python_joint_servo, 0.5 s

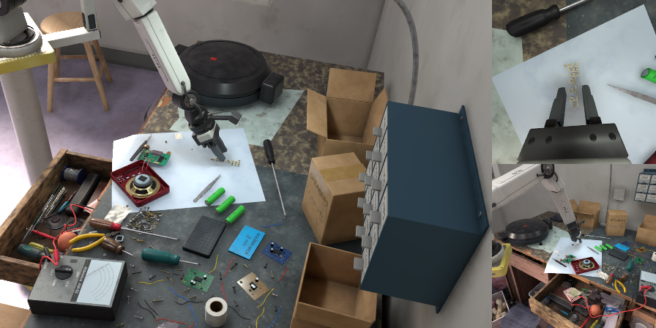R joints -40 65 89 -52 -7 -137, 536 387 34, 33 41 -85, 78 -63 0, 25. Camera 1425 -192 926, -60 45 -66, 54 84 8
arm.servo_j([-0.704, 1.129, 1.549, -0.904, -0.127, -2.398])
arm.gripper.move(0.025)

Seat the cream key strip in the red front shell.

arm.servo_j([-0.713, 1.189, 1.492, -0.851, -0.128, -2.443])
